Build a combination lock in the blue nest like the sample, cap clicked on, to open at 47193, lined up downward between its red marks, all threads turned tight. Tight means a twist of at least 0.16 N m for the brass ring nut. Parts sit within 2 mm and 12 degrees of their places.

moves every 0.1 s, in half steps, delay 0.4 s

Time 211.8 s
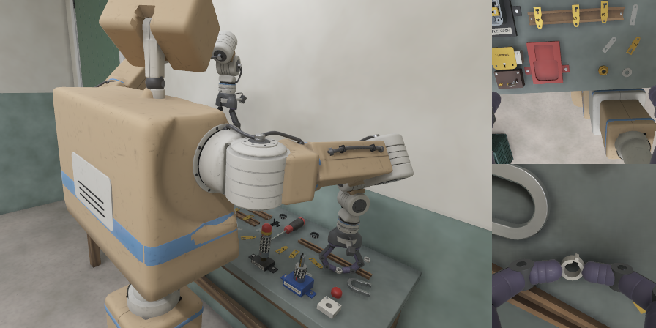C520 R580642433500600500401500517014t500483630i500514630e571542389 L486563506500600500572500430126t500575646i500426647e432492500

R468408482501508498500t500504498i500495498
R440420468505514495500
R412448455508520492500
R395476447512524491500e505480464
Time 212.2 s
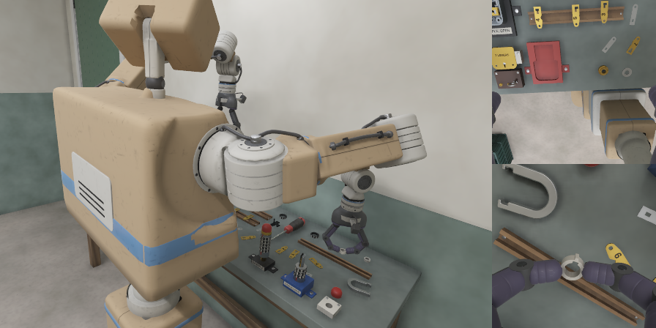C520 R580624433500600501401500517014t500483630i500514630e573531385 L486563506500600500572500430126t500575646i500426647e432492499

R397494449512524493500e496474485
R407500452511522495500e491476505
R429500465508516498500e490486515
R448500477504510499500
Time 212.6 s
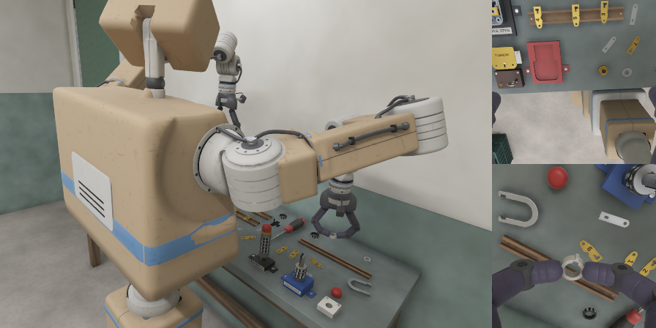C520 R566610426506600506404504528014t500483629i500514630e575522375 L486563506500600500572500430126t500575646i500426647e432492500

R474500486502506499500
hold
R495498497499500502500
hold
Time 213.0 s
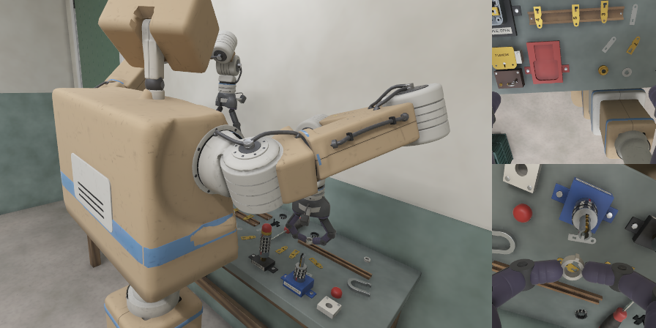C520 R549610418512598512409506541014t500483629i500514630e573517375 L486563506500600500572500430126t500575646i500426647e432492499

R498498499
hold
hold
hold
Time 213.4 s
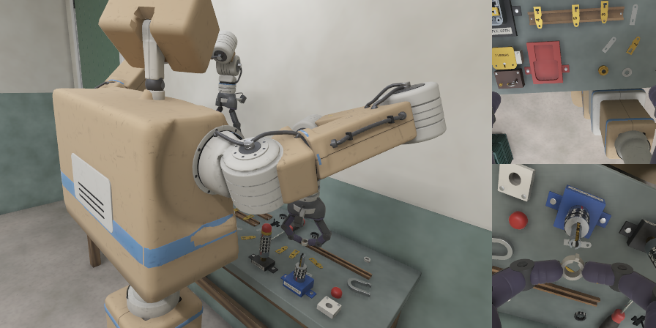C520 R547610417512599512410505543014t500483629i500514630e572516376 L486563506500600500572500430126t500575646i500426647e432492499

R498516499502500499500
R498532499502502499500
R498534499
R498528499
R497516497
R498506499
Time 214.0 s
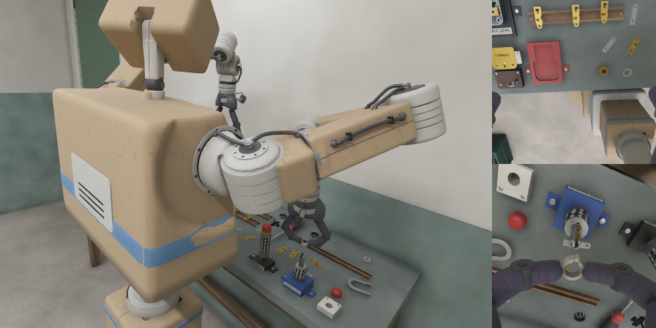C520 R547612417512599513410505543014t500483629i500514630e573518376 L486563506500600500572500430126t500575646i500426647e432492499

hold
hold
R500498500
hold
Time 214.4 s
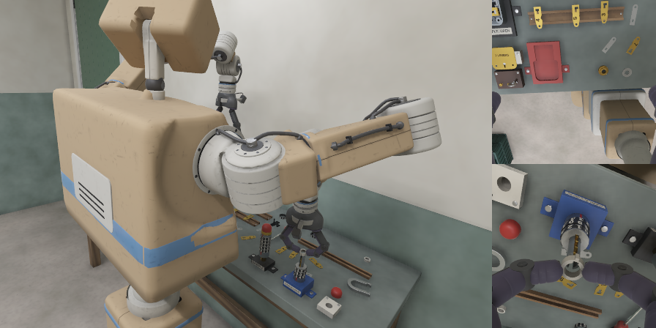C520 R547618417512598513410505544014t500483629i500514630e574523378 L486563506500600500572500430126t500575646i500426647e432492499

R500498500497500503500
R498498501493500506500
R498498501490500509500
R498500501487500512500
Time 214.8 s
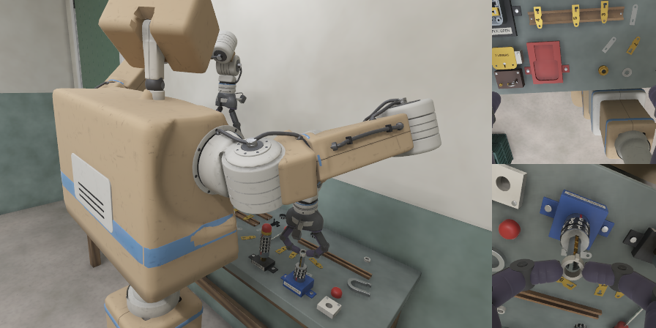C520 R547619417512598513410505544014t500483629i500514630e574523378 L486563506500600500572500430126t500575646i500426647e432492499

R499502498487500512500
R498500499489500511500
R498500499
R498498499
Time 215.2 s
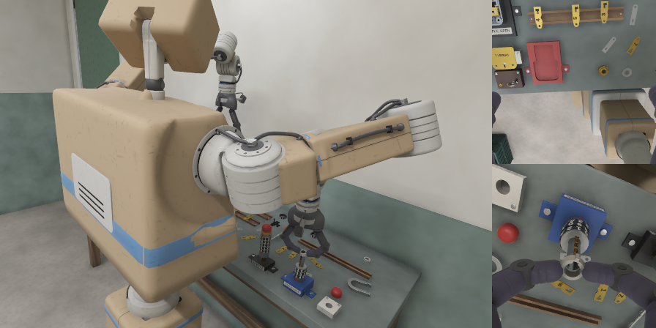C520 R548619417507600507410503543014t500483629i500514630e574523378 L486563506500600500572500430126t500575646i500426647e432492499

hold
hold
R498512499
R498526499
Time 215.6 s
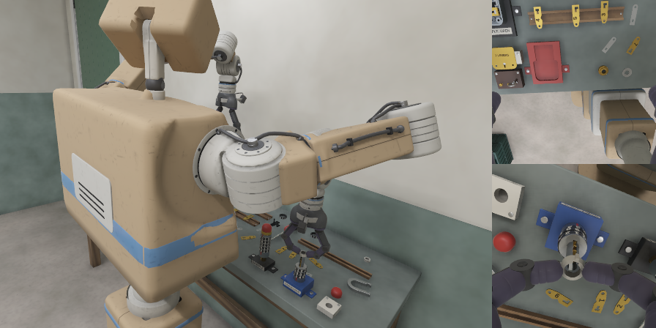C520 R547619417500600500410500543014t500483629i500514630e574524378 L486563506500600500572500430126t500575646i500426647e432492499

R498532499
R499528498
R498520499e498510509
R498512499
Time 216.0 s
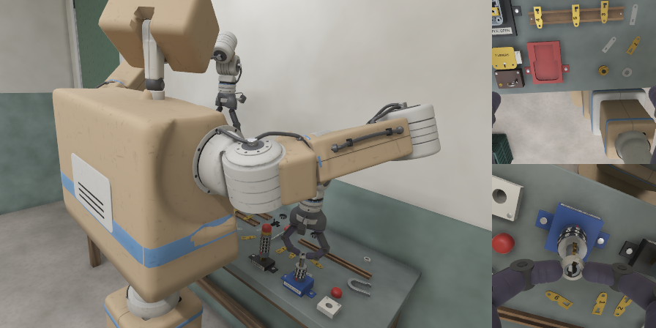C520 R547621417500600500410500543014t500483629i500514630e574525378 L486563506500600500572500430126t500575646i500426647e432492499

hold
hold
hold
Rt500502499i500497499
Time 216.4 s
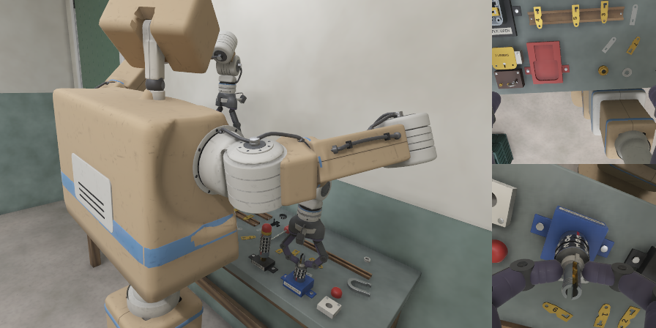C520 R547627417500600500410500543014t500483629i500514630e574529380 L486563506500600500572500430126t500575646i500426647e432492499

Rt500499500i500499500
Rt500498500i500502500
Rt500496500i500504500
hold
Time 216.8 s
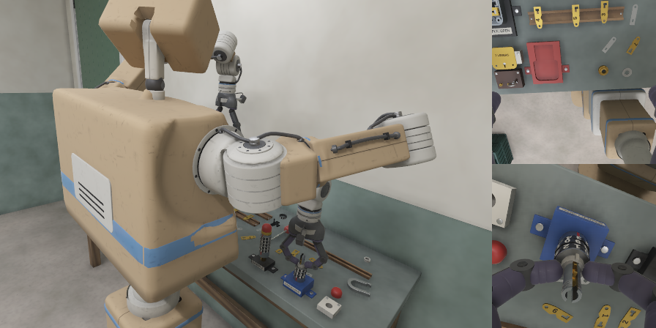C520 R547628417501600500410500543014t500483629i500514630e574529380 L486563506500600500572500430126t500575646i500426647e432492499

Ri500504500
Rt500501500
Rt500501500
hold
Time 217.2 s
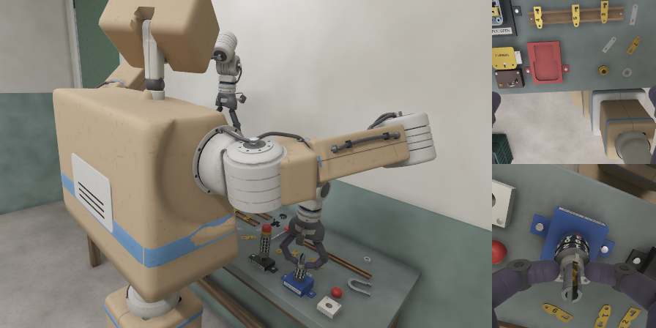C520 R547628417501600501410500543020t500480630i500516630e574529380 L486563506500600500572500430126t500575646i500426647e432492499

hold
R498474499t500494500i500506500
R500446500t500490501i500509500
R504418507500496500500
R516408521498490501500t500496501i500505500
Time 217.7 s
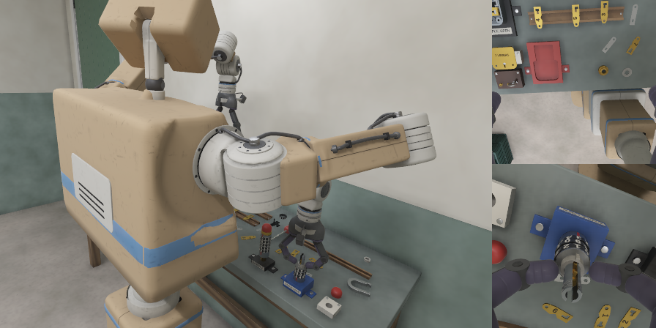C520 R547628417501600501410500543023t500480630i500520631e574529380 L486563506500600500572500430126t500575646i500426647e432492499

R542428551498472501500t500499500
R568462583500456500500e477478537
R583484602500448500500e469492564
R586494605499446498500e459504581
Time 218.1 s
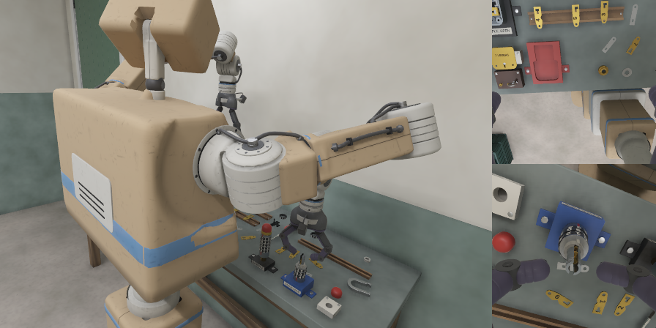C520 R548618417501600501409500542039t500471630i500527631e574523378 L486563506500600500572500430126t500575646i500426647e432492499

R582500598501448498500e451514590
R570500585501454498500
R555498566503464497500
R537498544503474497500
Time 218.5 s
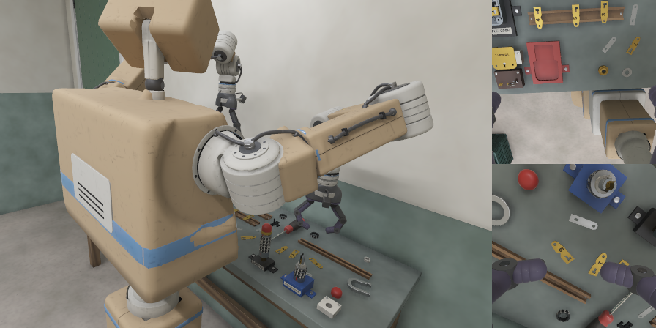C520 R561608433499600500401499516042t500470630i500529631e569517384 L486563506500600500572500430126t500575646i500426647e432492499

R518498520501486498500e478526533
R505500505
hold
hold
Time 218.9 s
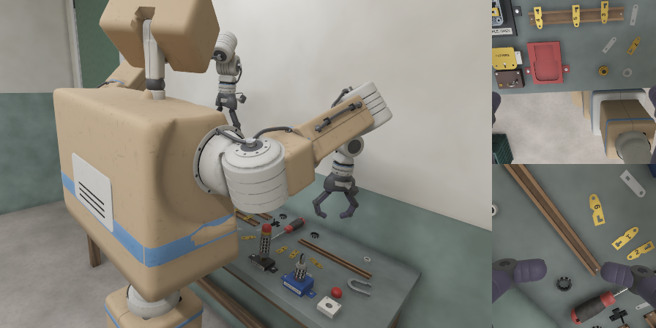C520 R576608452499600500401499483042t500470630i500529631e559520401 L486563506500600500572500430126t500575646i500426647e432492499

hold
hold
hold
R497498495
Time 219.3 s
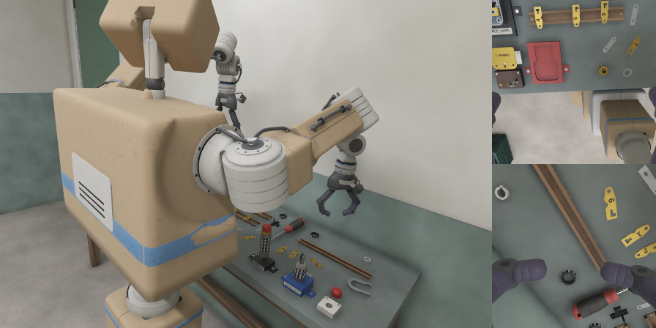C520 R579608455500600500403500477042t500470630i500529631e556523405 L486563506500600500572500430126t500575646i500426647e432492499

hold
R498498494
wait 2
B502503500
B509512500
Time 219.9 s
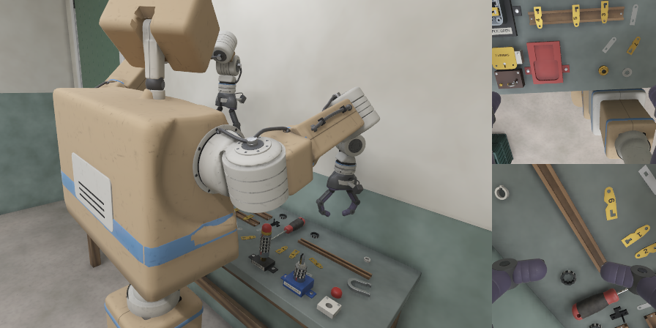C520 R579608455500600500403500477042t500470630i500529631e557523404 L486563506500600500572500430126t500575646i500426647e432492499

B519524500
B526534500
B530539500
B529538500
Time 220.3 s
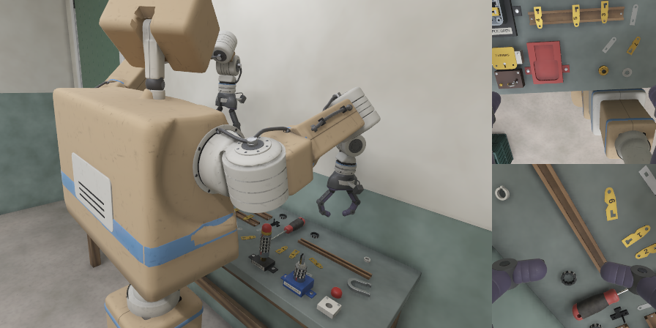C520 R579608455500600500403500477042t500470630i500529631e557523405 L486563506500600500572500430126t500575646i500426647e432492500

B523530500
R498494486 B515520500
hold
hold
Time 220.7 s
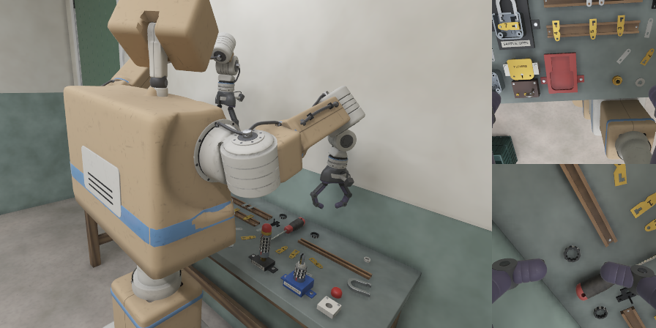C520 R576609471500600500403500477042t500470630i500529631e553523422 L484563523500600500572500430126t500575646i500426647e430492516

hold
hold
hold
hold
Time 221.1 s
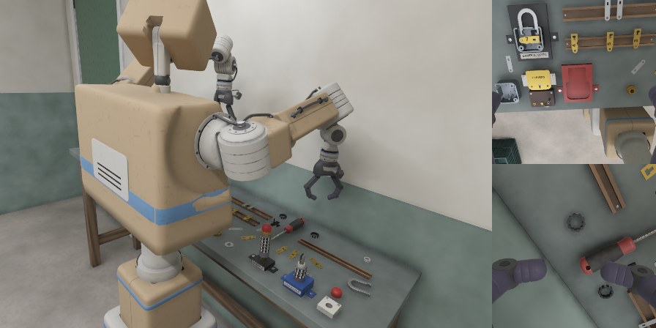C520 R574608483500600500403500477042t500470630i500529631e553522431 L482563534500600499572500430126t500575646i500426647e428491527

hold
hold
hold
hold
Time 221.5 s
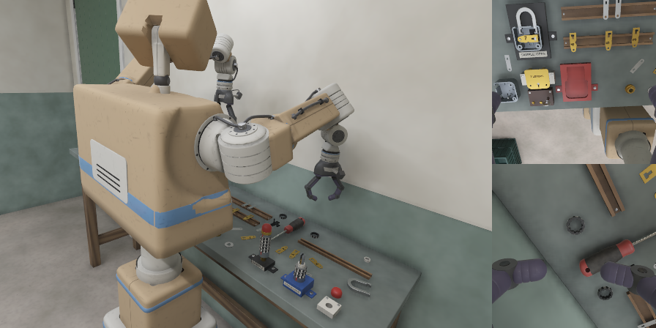C520 R575608482500600500403500477042t500470630i500529631e553523432 L482563533500600500572500430126t500575646i500426647e428492527

R498516499
R498536499
R498556499
R496570499
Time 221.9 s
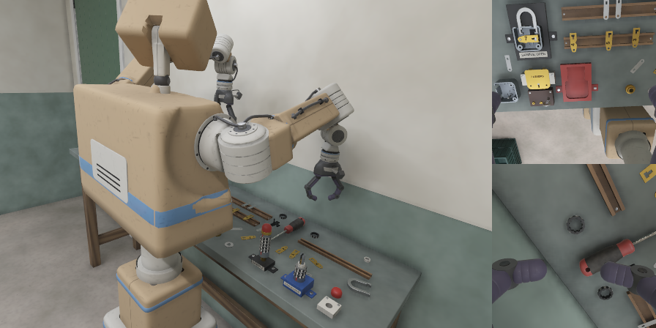C520 R575608482500600500403500477042t500470630i500529631e553523432 L482563533500600500572500430126t500575646i500426647e428492527

R496576499
R496570501e488566518
R498556499e488562516
R497540497e487548512
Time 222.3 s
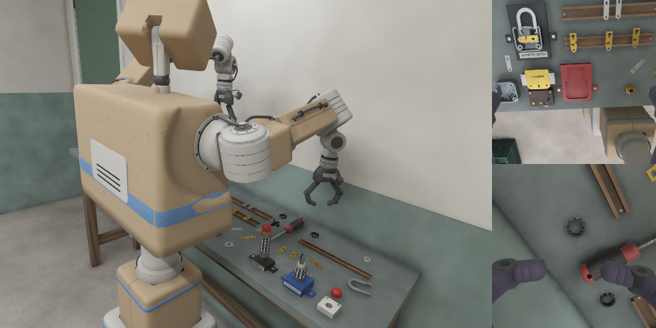C520 R575615482500600500403500477042t500470630i500529631e553528433 L482563533500600500572500430126t500575646i500426647e428492527

R497518497
hold
hold
hold
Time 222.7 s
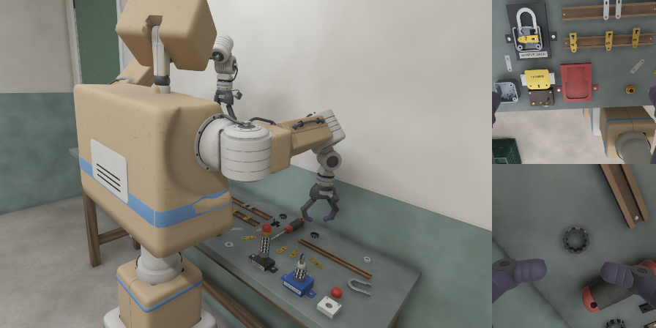C520 R574631483500600500403500477042t500470630i500529631e552540436 L482563533500600500572500430126t500575646i500426647e428492527

hold
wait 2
R498496494
hold
hold
